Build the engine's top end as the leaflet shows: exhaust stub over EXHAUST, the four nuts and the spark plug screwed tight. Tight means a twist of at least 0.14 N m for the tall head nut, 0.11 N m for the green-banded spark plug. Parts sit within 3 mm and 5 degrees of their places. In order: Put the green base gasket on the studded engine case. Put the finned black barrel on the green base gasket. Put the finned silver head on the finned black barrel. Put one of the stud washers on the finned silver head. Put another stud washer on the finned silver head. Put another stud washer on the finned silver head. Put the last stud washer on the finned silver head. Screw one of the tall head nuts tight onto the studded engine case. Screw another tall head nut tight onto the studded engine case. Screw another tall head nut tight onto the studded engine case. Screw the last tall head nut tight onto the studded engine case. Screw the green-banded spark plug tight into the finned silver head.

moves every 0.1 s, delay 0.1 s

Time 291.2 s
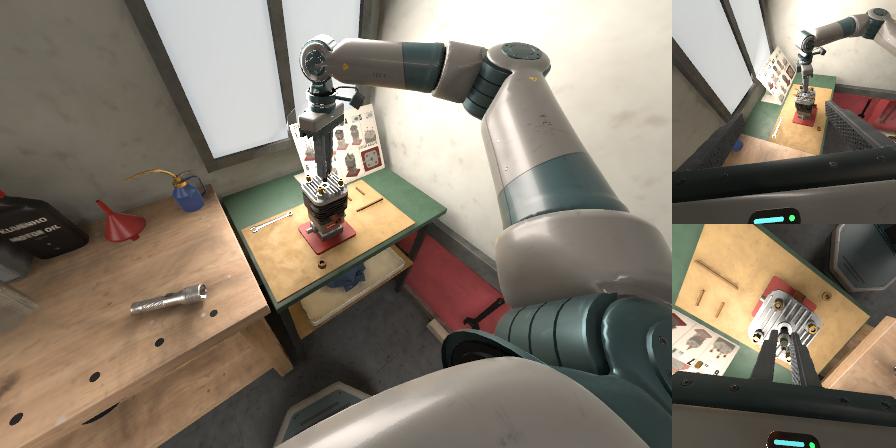C547 R490592387500600500449500414019e572528361 L409498310545552572584501446128e339533235 E476547

hold
R501502499
R501504499
R501506499
R501506499
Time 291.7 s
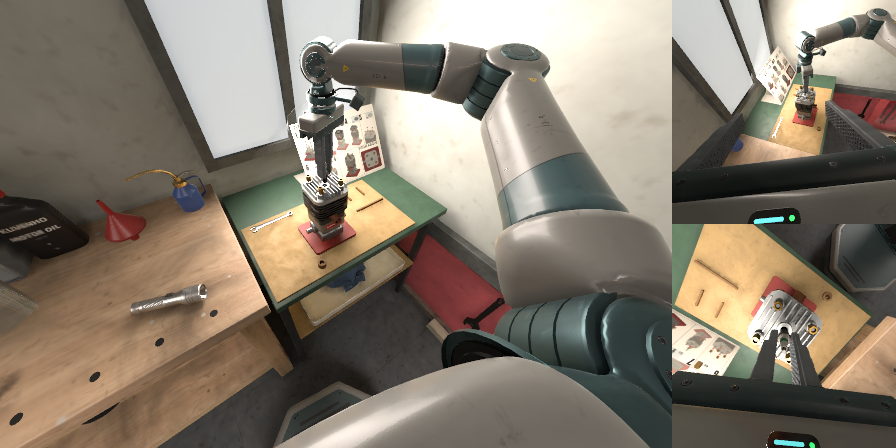C547 R490593387500600500449500414019e572529361 L409498310545552572584501446128e339533235 E476547

hold
hold
hold
hold
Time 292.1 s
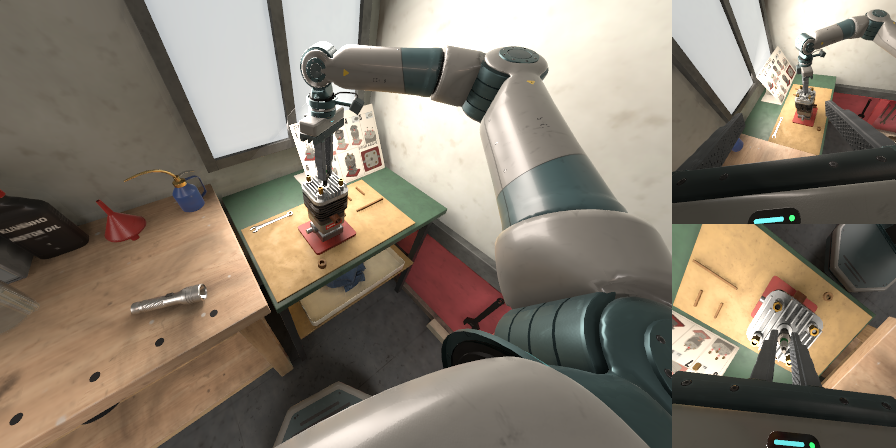C547 R490594387500600500449500414019e572529361 L409498310545552572584501446128e339533235 E476547

hold
R501499500
R500500500500500499500
R500502500
R500504499
R501505499
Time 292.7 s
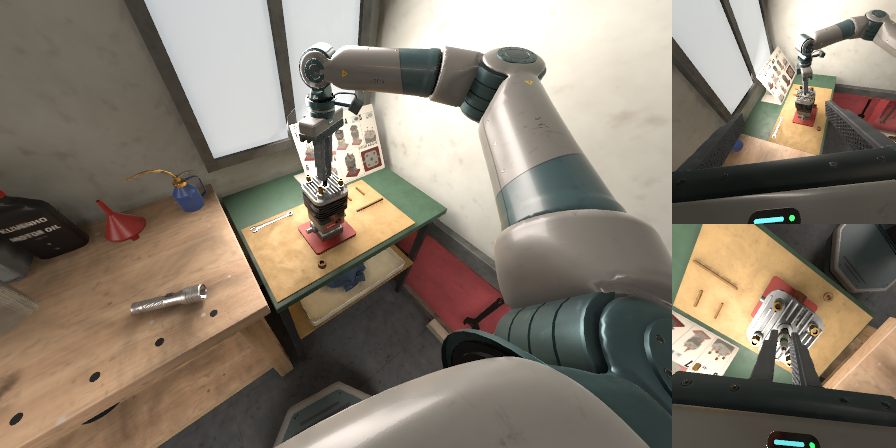C547 R490595388501600500449500414019e571529362 L409498310545552572584501446128e339533235 E476547

R501505499
R502506499
R502506500
R502505500
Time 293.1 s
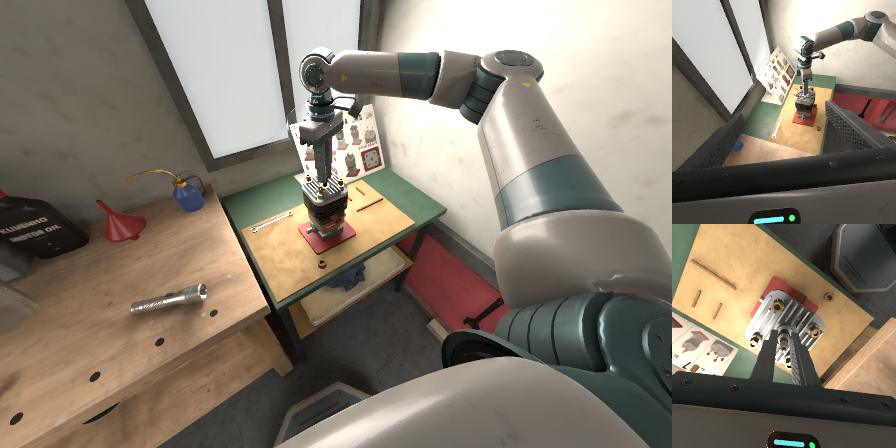C547 R490597387500600500449500414019e571531362 L409498310545552572584501446128e339533235 E476547

R501504500
R501504500
R501503500
hold
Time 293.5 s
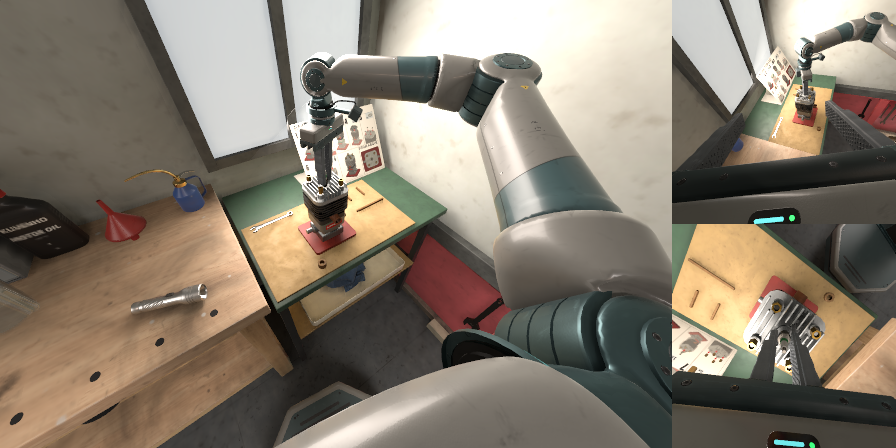C547 R490599388500600500449500414019e571531362 L409498310545552572584501446128e339533235 E476547

R502501500
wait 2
R502501500500523500500
R502501500500545500500e497497500
R502501500500563500500
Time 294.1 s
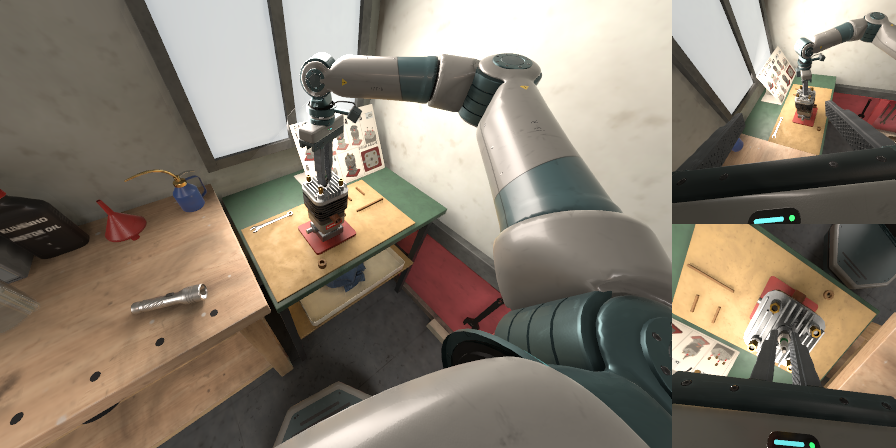C547 R490599388500600499439500421019e572531362 L409498310545552572584501446128e339533235 E476547

R501501500500570500500
R501501500500572500500e497492499
R501502500500572500500
R501502500500573500500
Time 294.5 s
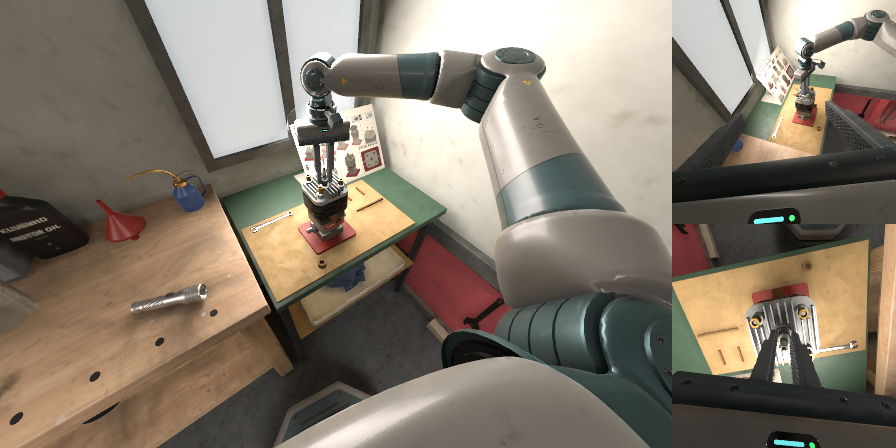C547 R490599388500600500400500495019e571529362 L409498310545552572584501446128e339533235 E476547

R501502500500573500500
R501502500500573500500e497493499
R501502500500573500500
R501502500500573500500
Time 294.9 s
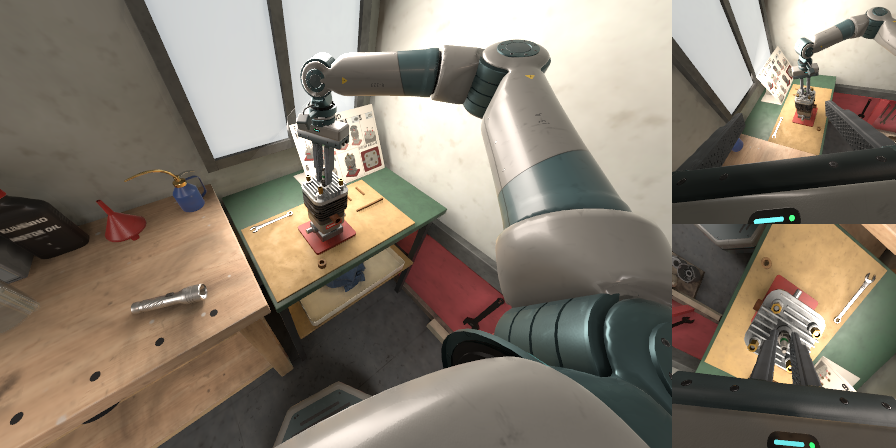C547 R490599388500600500428500569019e571526361 L409498310545552572584501446128e339533235 E476547

R500502500500573500500e495492499
R500502501500573500500
R500502501500573500500
R500502501500573500500e495490498
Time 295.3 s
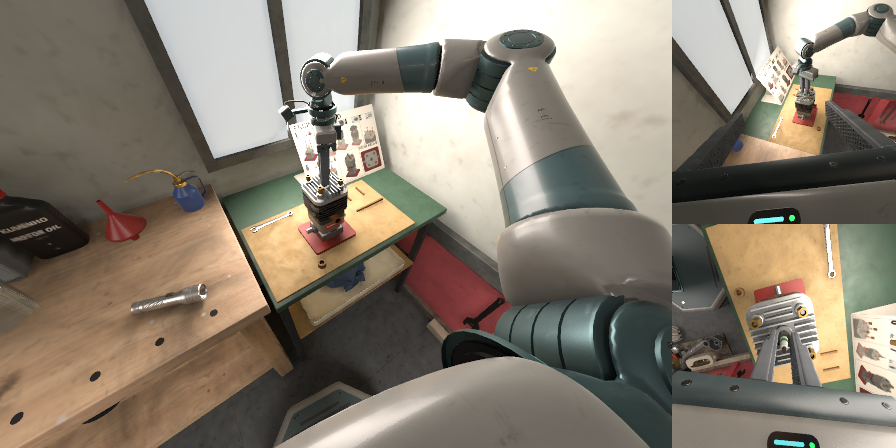C547 R490599388500600500501500600019e571523361 L409498310545552572584501446128e339533235 E476547

R500502501500573500500
R500502501500573500500
R501502501501573500500
R501502501501573500500e495490498
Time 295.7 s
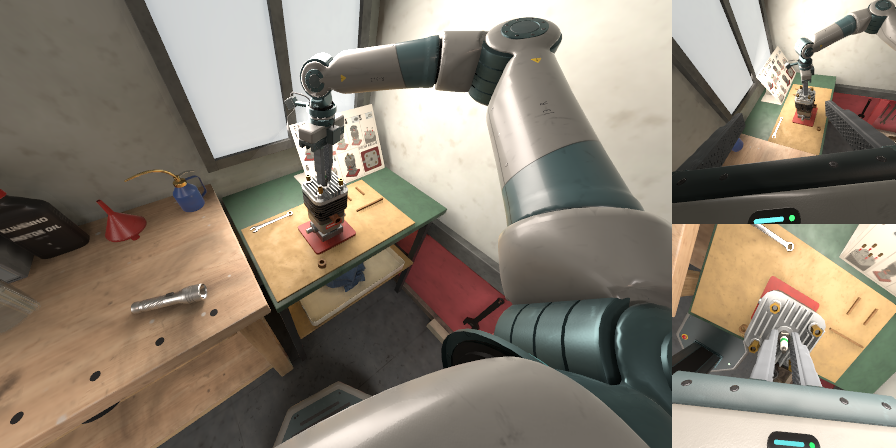C547 R490599388500600500573500568019e570520360 L409498310545552572584501446128e339533236 E476547

R501502502501573500500
R501502502501573500500e493487497
R501502502500573500500
R501502501500573500500
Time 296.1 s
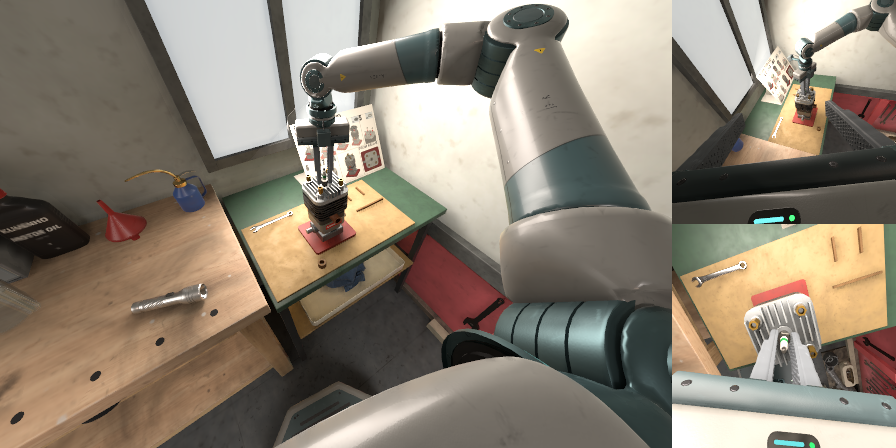C547 R490599388500600500600500493019e569516359 L409498310545552572584501446128e339533236 E476547

R501502501500573500500e492486496
R502502501500573499500
R502502501500573499500
R502502501500573499500
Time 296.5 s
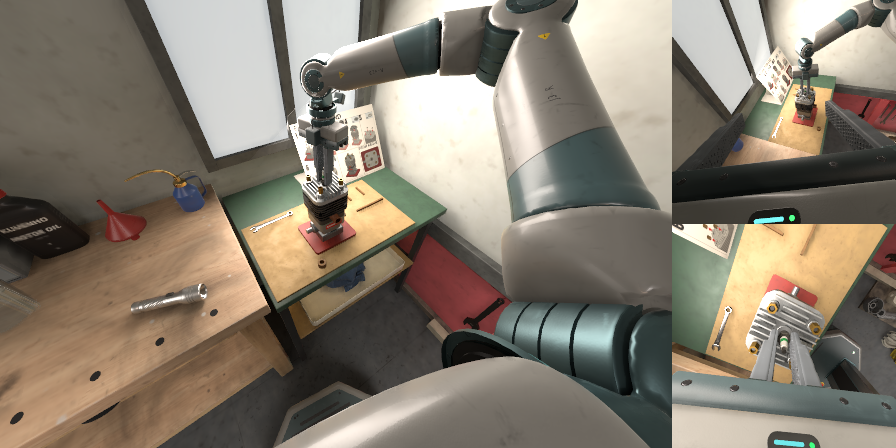C547 R490599388500600500564500423019e567511357 L409498310545552572584501446128e339533236 E476547

R502502501500569499500
R502502501500551499500
R502502501501529499515
R502502501501512500510
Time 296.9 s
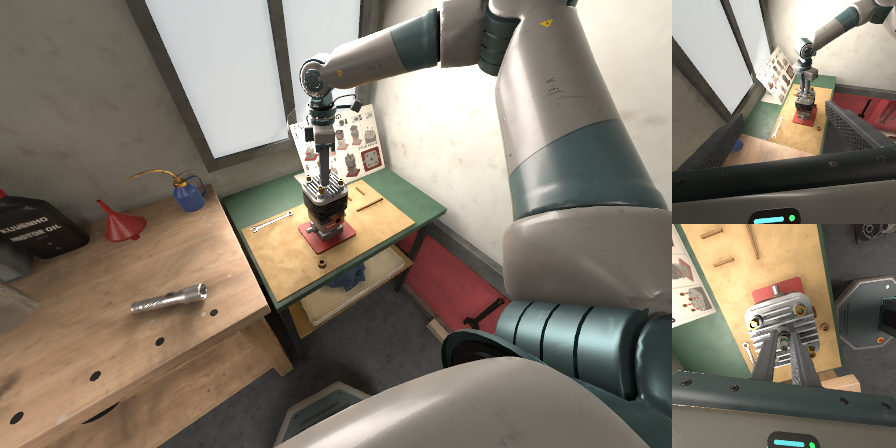C547 R490599388500600500507500400024e566508356 L409498310545552572584501446128e339533236 E476547

R502501500500500500500
R501499499500479500500
R501498498500456500500e501509504
R501498498500440500500
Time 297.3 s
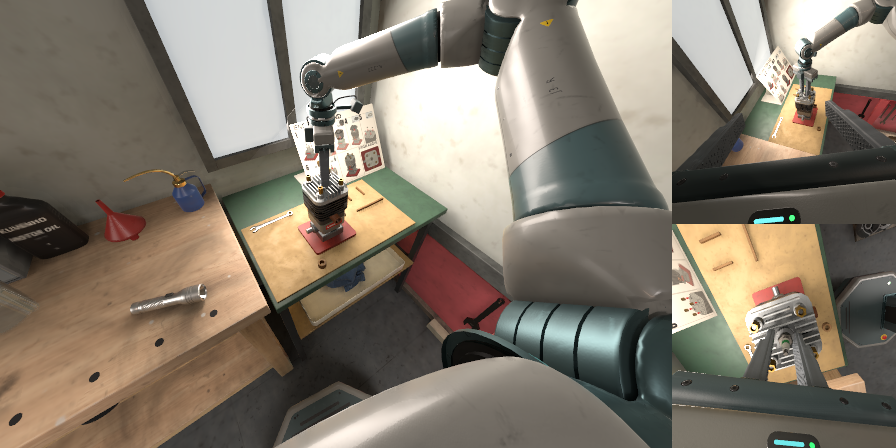C547 R490600388500600500524500403029e566509356 L409498310545552572584501446128e339532235 E476547

R501498499500432500500
R501499500500430500500
R501499500500429500500
R501499499500429500500e503513504
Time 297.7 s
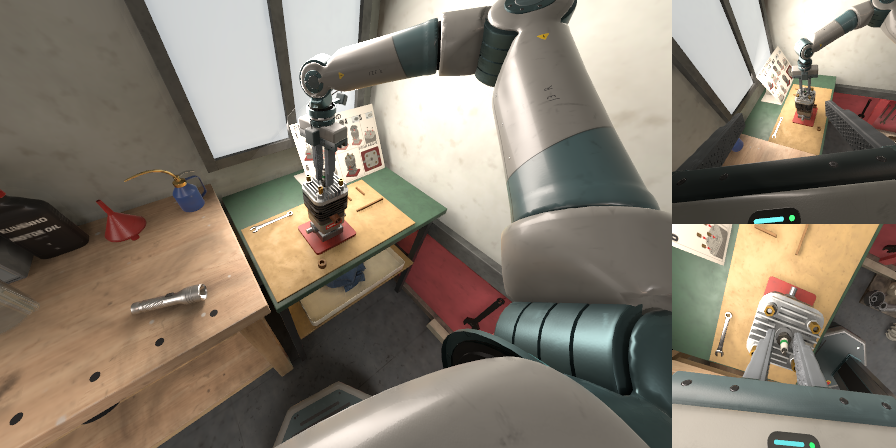C547 R490599388501600500585499447029e568513358 L409498310545552572584501446128e339533235 E476547

R501499499500429500500
R501498499500428501500
R501499499500428501500
R501499500500428501500e502512504
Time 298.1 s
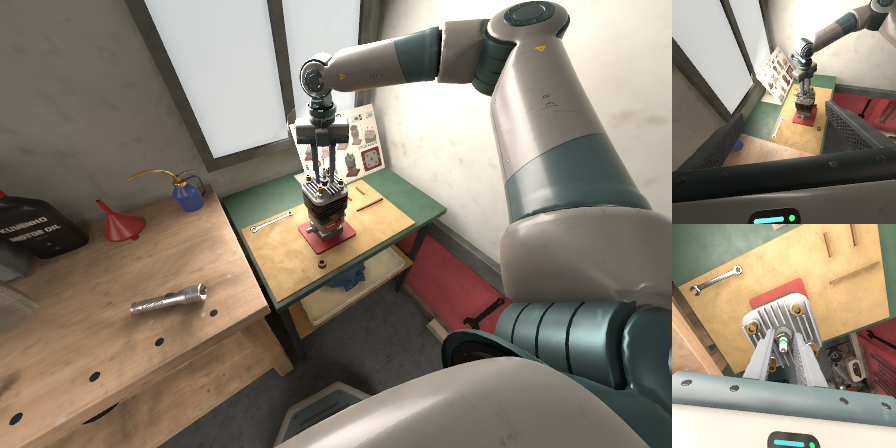C547 R490599388500600500597500525029e570517359 L409498310545552572584501446128e339532235 E476547

R501499499500429500500
R501499499500429500500
R500498499500429500500
R501499499500429500500e500511503
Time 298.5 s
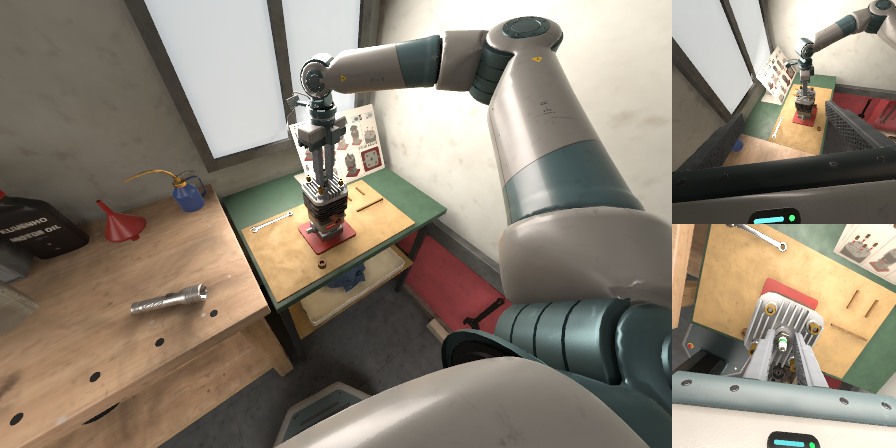C547 R490599388500600500549500587029e570521360 L409498310545552572584501446128e339533235 E476547

R501498499500428501500
R501499499500428500500
R501499499500428500500
R501499499500429500500e500509502
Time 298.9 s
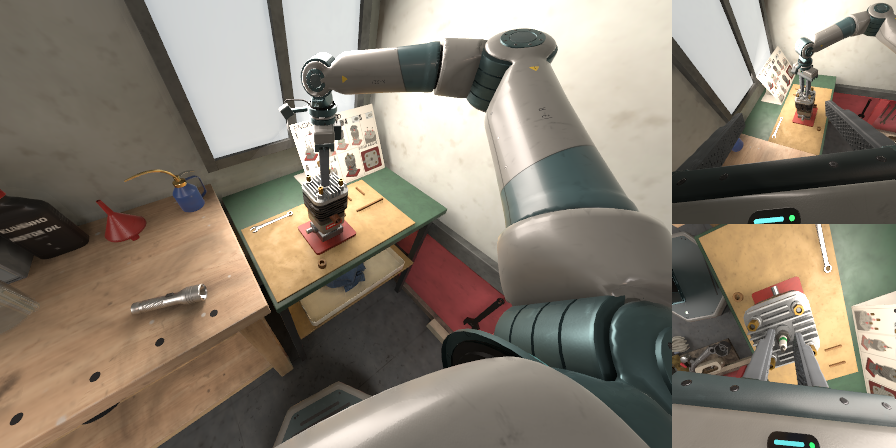C547 R490599388500600500471500596029e571525361 L409498310545552572584501446128e339533235 E476547

R501498499500429500500
R501498499500429500500
R501499499500429500500
R501499499500429500500e498508502
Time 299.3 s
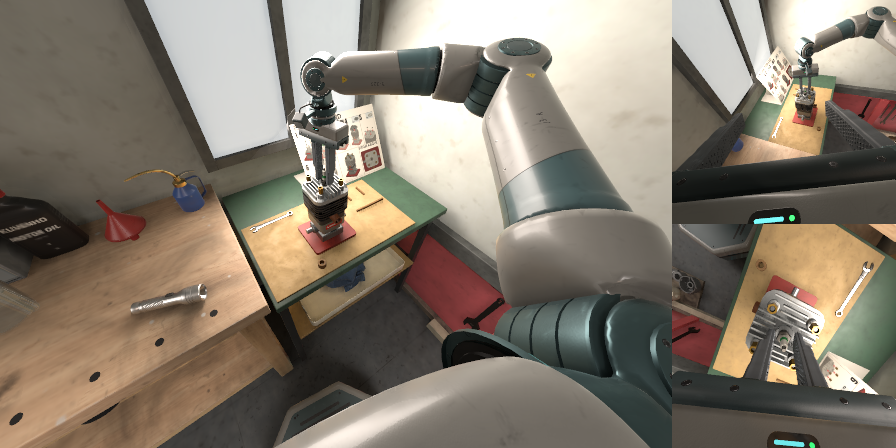C547 R490598388500600500411500546029e571527361 L409498310545552572584501446128e339533235 E476547

R501499499500428500500
R501498499500428500500
R501498499500432500500
R501499499500451500500
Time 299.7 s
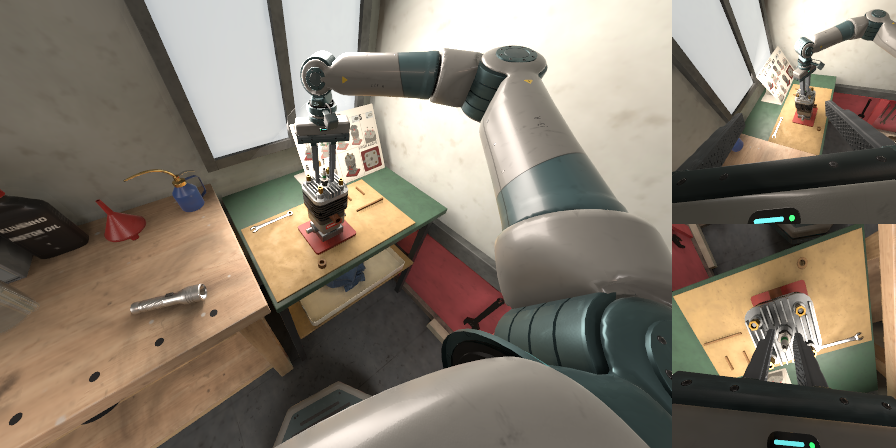C547 R490598388500600500405500468029e572530362 L409498310545552572584501446128e339532235 E476547

Re497501501
R501500499500489500500
hold
R501499499
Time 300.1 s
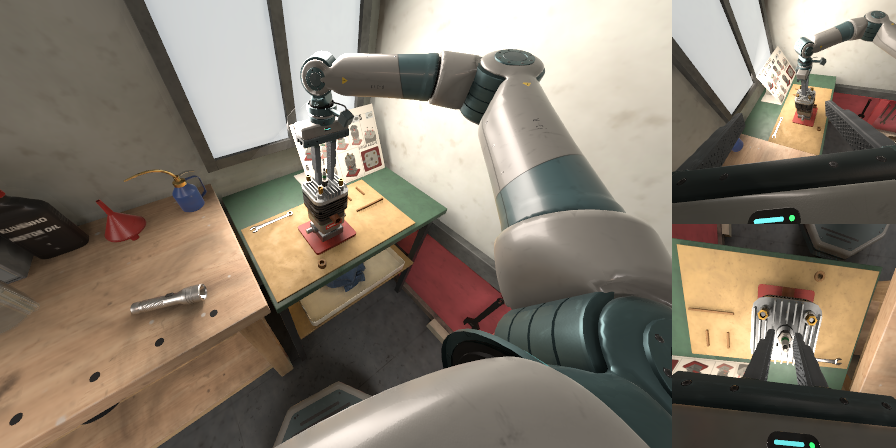C547 R490598388500600500416500446029e572530362 L409498310545552572584501446128e339533235 E476547

hold
hold
R500499499500500500483
R500499499500504500500
R501499499500523500500
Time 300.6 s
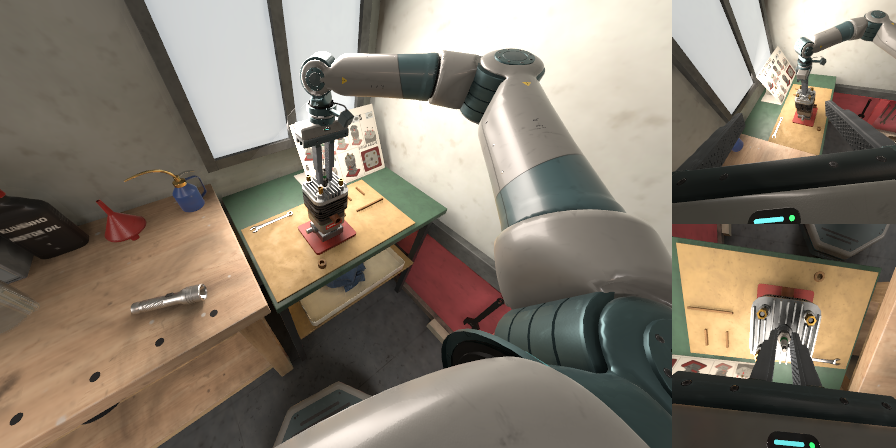C547 R490598387500600499416500446020e572530362 L409498310545552572584501446128e339533235 E476547

R501499499500545500500
R501499499500561500492
R501499499500568500500e497493499
R501499499500570500500
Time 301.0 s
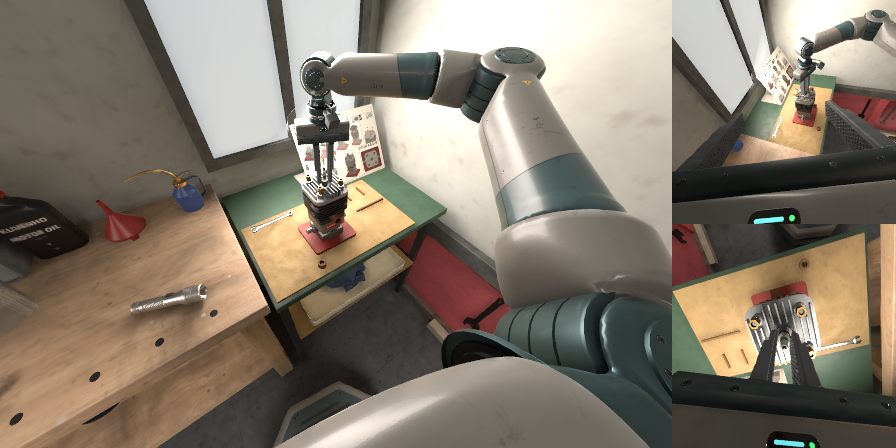C547 R490598387500600499400500502019e571529361 L409498310545552572584501446128e339533235 E476547

R501499499500571500500
R501499499500571500500e497492499
R500499499500572500500
R500499499500572500500
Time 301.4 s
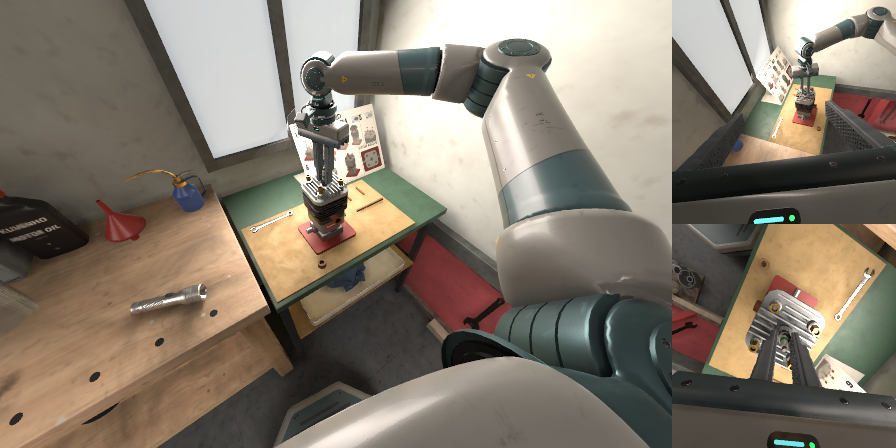C547 R490598387500600500432500573019e571526361 L409498310545552572584501446128e339533235 E476547

R500499500500572500500e496490498
R500499500500571500500
R500499500500571500500
R500499500501572500500
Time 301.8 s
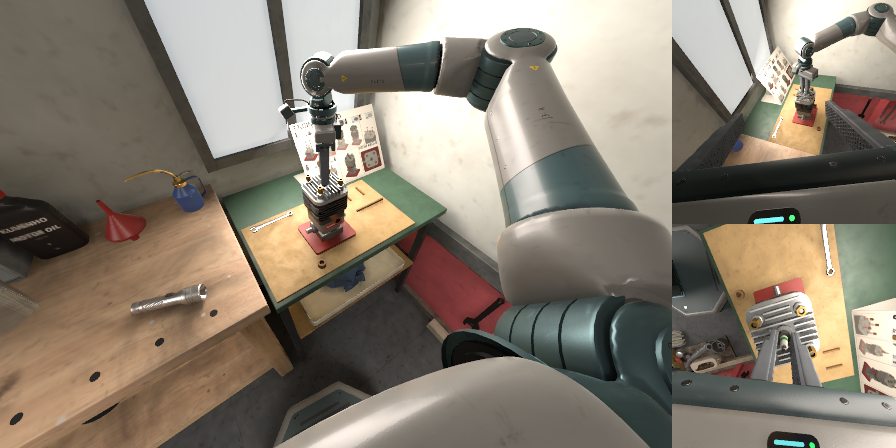C547 R490598387500600500505500600019e571523360 L409498310545552572584501446128e339533235 E476547

R500499500501572500500e495490498
R500499500501572500500
R500499500501572500500
R500499501501571500500e494488497
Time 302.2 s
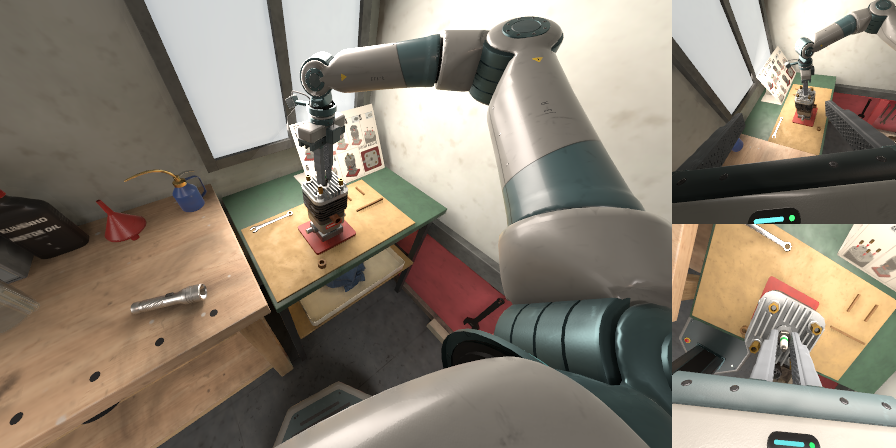C547 R490598387500600500576500565019e570519359 L409498310545552572584501446128e339533235 E476547

R500499501501571500500
R500499501500572500500
R501500501500572500500e493487497
R501500501500572500500
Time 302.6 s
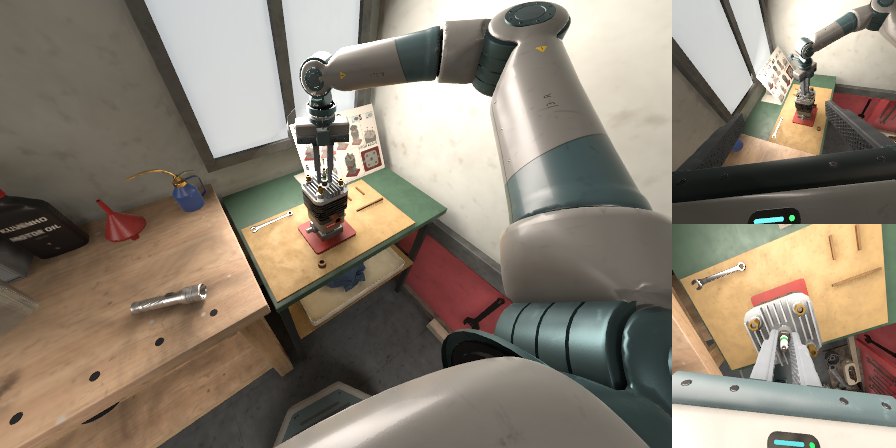C547 R490598387500600500600500490019e569515358 L409498310545552572584501446128e339533235 E476547

R501500501501572500500
R501500501501572499500
R501500501500571499500
R501500501500571499500e490485495
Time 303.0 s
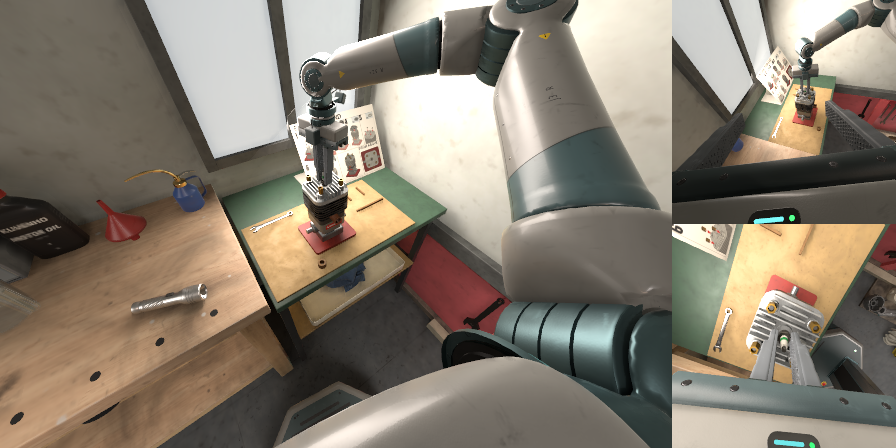C547 R490599387500600500562500421019e567511357 L409498310545552572584501446128e339533235 E476547

R501500500500568500500
R501499500500550500500
R502499500500528500514
R502499500500511500510
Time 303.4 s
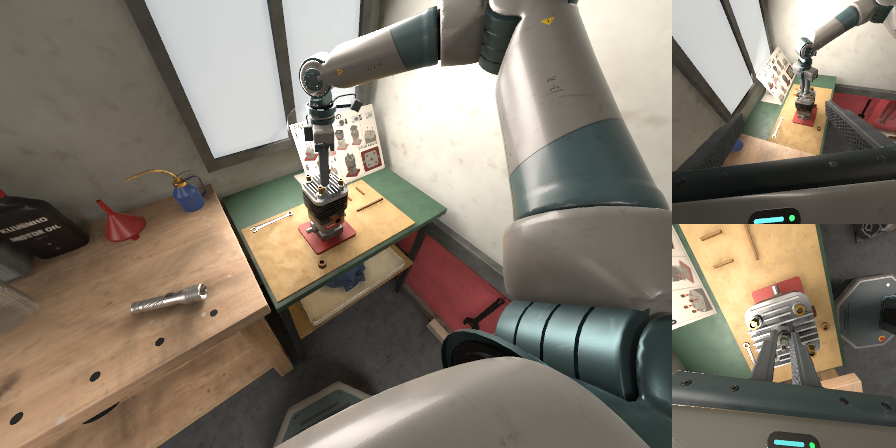C547 R490598387500600500506500400019e565507355 L409498310545552572584501446128e339533235 E476547

R502499500501500500500
R502499500501478500500
R501499500500456500500
R501500500500439500500
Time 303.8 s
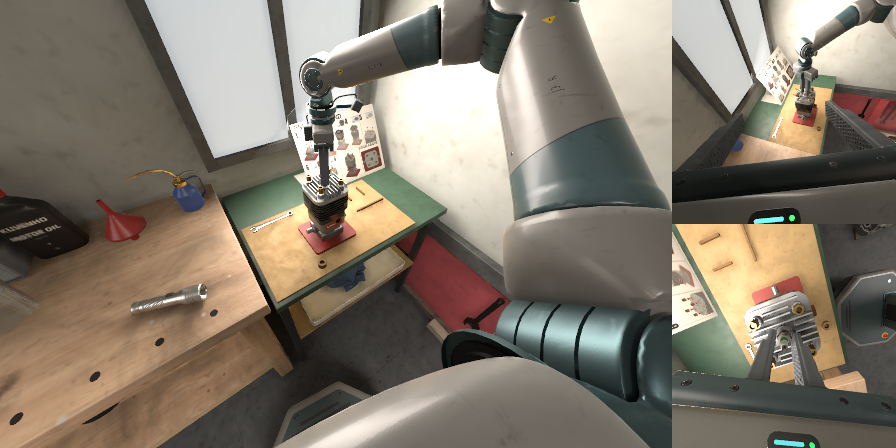C547 R490598388500600500522500403029e566508356 L409498310545552572584501446128e340533235 E476547

R501500499500432500500
R501499499501429500500e503514505
R501499499501429500500
R501499499500429500500
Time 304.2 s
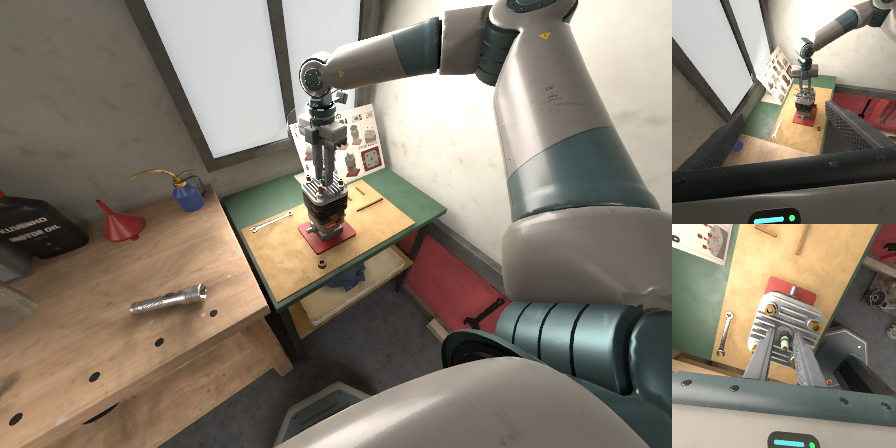C547 R490598387500600500579500438029e568512357 L409498310545552572584501446128e339532235 E476547

R501500499500429500500
R501500500500429500500e502512504
R501500499500428500500
R501499499500428500500
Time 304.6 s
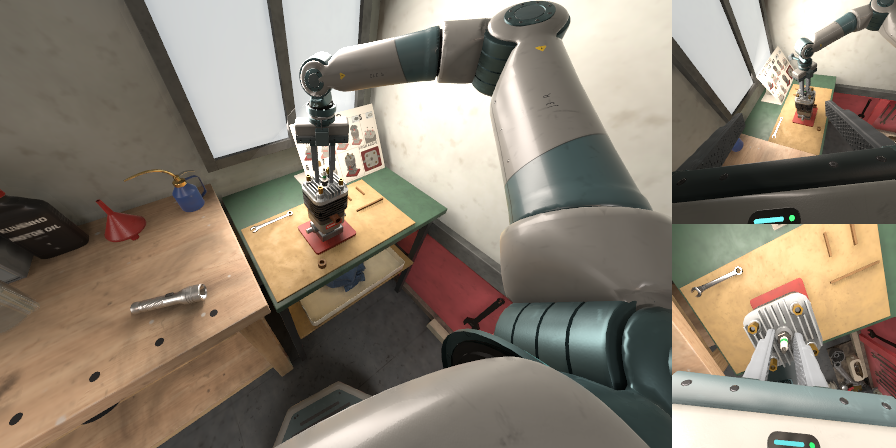C547 R490599387500600500597500524029e569517358 L409498310545552572584501446128e339533235 E476547

R501499499500428500500
R501499499500429500500
R501499500500429500500e501512503
R501499499500429500500
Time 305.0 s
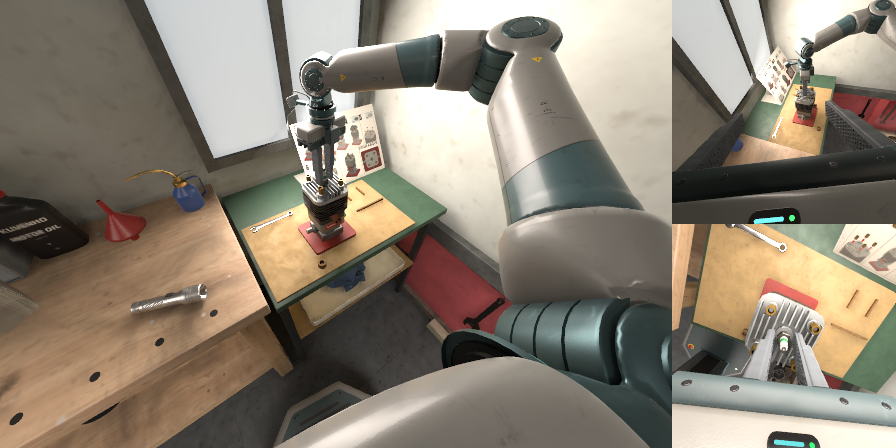C547 R490599388500600500550500586029e570521360 L409498310545552572584501446128e339533235 E476547

R501499499500429500500
R501499499500429500500e500510503
R501500499500428500500
R501499499500428500500
